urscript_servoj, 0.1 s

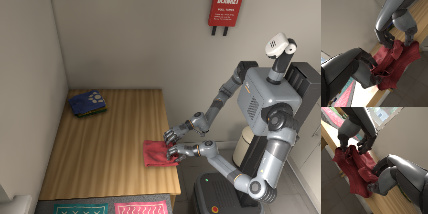R joints -2 34 -51 110 -39 -39 58, 491 -58 37, 48 2 -88, 80 40 45, 36, tips 17 20 123, 26 73 125, 6 72 124, -15 71 122. L joints 26 50 -80 111 -37 -57 90, 491 61 40, 48 2 -88, -83 34 -45, 35, tips 17 -21 123, 26 -72 125, 6 -73 125, -15 -73 122. Torso joints 638. Base. Camera 742 921 1156, -13 -75 -65, -99 11 8
servoj([-0.0287, 0.5859, -0.8828, 1.9112, -0.6867, -0.6747, 1.0189]) # right
rq_move(161) # right
set_thumb([0.017, 0.020, 0.123]) # right
set_index([0.026, 0.073, 0.125]) # right
set_middle([0.006, 0.072, 0.124]) # right
set_ring([-0.015, 0.071, 0.122]) # right
servoj([0.4621, 0.8787, -1.3917, 1.9460, -0.6447, -0.9978, 1.5703]) # left
rq_move(161) # left
set_thumb([0.017, -0.021, 0.123]) # left
set_index([0.026, -0.072, 0.125]) # left
set_middle([0.006, -0.073, 0.125]) # left
set_ring([-0.015, -0.073, 0.122]) # left
set_torso([0.638])
set_base([0.000, 0.000, 0.0000])

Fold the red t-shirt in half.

servoj([0.0437, 0.6153, -0.9143, 1.9756, -0.4528, -0.8052, 0.9121]) # right
rq_move(152) # right
set_thumb([0.017, 0.019, 0.123]) # right
set_index([0.026, 0.074, 0.125]) # right
set_middle([0.006, 0.074, 0.125]) # right
set_ring([-0.015, 0.073, 0.121]) # right
servoj([0.5055, 0.9021, -1.3752, 2.0058, -0.4285, -0.9887, 1.4655]) # left
rq_move(153) # left
set_thumb([0.017, -0.020, 0.123]) # left
set_index([0.026, -0.074, 0.124]) # left
set_middle([0.006, -0.074, 0.125]) # left
set_ring([-0.015, -0.074, 0.121]) # left
set_base([0.000, 0.000, 0.0001])
